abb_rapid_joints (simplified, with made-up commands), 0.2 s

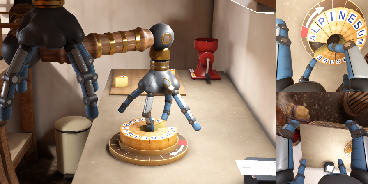R joints 38 106 -84 83 106 -98 -43, 757 -201 310, 0 0 -100, 0 100 0, 195, tips 0 -110 179, 109 0 179, 0 109 179, -109 0 179. L joints -45 82 89 110 -82 -94 35, 643 308 68, 0 0 -100, 16 -99 0, 68, tips 0 44 179, 139 0 164, 0 -44 179, -141 0 161. Torso joints 272. Base. Camera 1370 -680 573, -60 73 -31, 77 64 1
T_ROB_R: MoveAbsJ [37.8,106.4,-83.8,82.9,105.6,-97.7,-42.9], v10, fine, tool0;
T_ROB_R: g_MoveTo 195.4;
T_ROB_R: Set_thumb [0.0,-109.6,178.9];
T_ROB_R: Set_index [109.4,0.0,179.0];
T_ROB_R: Set_middle [0.0,109.4,179.0];
T_ROB_R: Set_ring [-109.4,0.0,179.0];
T_ROB_L: MoveAbsJ [-45.1,81.6,89.3,109.7,-82.0,-93.7,35.1], v10, fine, tool0;
T_ROB_L: g_MoveTo 67.5;
T_ROB_L: Set_thumb [0.0,43.6,178.9];
T_ROB_L: Set_index [139.2,0.0,163.5];
T_ROB_L: Set_middle [0.0,-43.5,179.1];
T_ROB_L: Set_ring [-141.1,0.0,161.1];
Set_torso [271.5];
Set_base [0.0,0.0,0.0];

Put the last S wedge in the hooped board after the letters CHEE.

T_ROB_L: MoveAbsJ [-45.0,82.7,87.4,110.3,-83.7,-95.1,34.6], v150, fine, tool0;
T_ROB_L: g_MoveTo 67.7;
T_ROB_L: Set_thumb [0.0,43.7,178.9];
T_ROB_L: Set_index [144.1,0.0,159.6];
T_ROB_L: Set_middle [0.0,-43.7,179.0];
T_ROB_L: Set_ring [-144.3,0.0,158.8];
